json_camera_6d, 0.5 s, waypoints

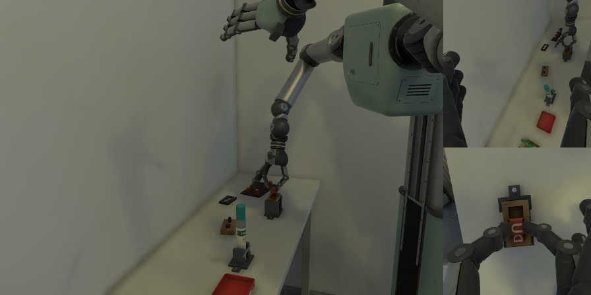R 205 154 1503, -11 99 -6, -93 -9 36, 10, tips 0 -15 144, 23 79 144, 0 13 146, -23 78 145. L 82 -226 811, -27 19 94, 91 37 19, 126, tips 0 76 145, 23 -74 147, 0 -74 147, -23 -74 147. Base. Camera 636, -3 -97 -25
{"right": {"position": [0.205, 0.154, 1.503], "rotation": [-0.357, -0.094, -0.930, -0.927, -0.086, 0.364], "gripper": 0.010, "thumb": [0.000, -0.015, 0.144], "index": [0.023, 0.079, 0.144], "middle": [0.000, 0.013, 0.146], "ring": [-0.023, 0.078, 0.145]}, "left": {"position": [0.082, -0.226, 0.811], "rotation": [0.317, -0.907, 0.277, 0.908, 0.375, 0.186], "gripper": 0.126, "thumb": [0.000, 0.076, 0.145], "index": [0.023, -0.074, 0.147], "middle": [0.000, -0.074, 0.147], "ring": [-0.023, -0.074, 0.147]}, "base": [0.000, 0.000, 0.000]}

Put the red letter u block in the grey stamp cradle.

{"right": {"position": [0.207, 0.165, 1.508], "rotation": [-0.357, -0.094, -0.930, -0.927, -0.086, 0.364], "gripper": 0.000, "thumb": [0.000, -0.003, 0.139], "index": [0.023, 0.078, 0.145], "middle": [0.000, -0.004, 0.138], "ring": [-0.023, 0.079, 0.145]}, "left": {"position": [0.083, -0.227, 0.811], "rotation": [0.318, -0.907, 0.277, 0.908, 0.376, 0.187], "gripper": 0.126, "thumb": [0.000, 0.076, 0.145], "index": [0.023, -0.074, 0.147], "middle": [0.000, -0.074, 0.147], "ring": [-0.023, -0.074, 0.147]}, "base": [0.000, 0.000, 0.000]}
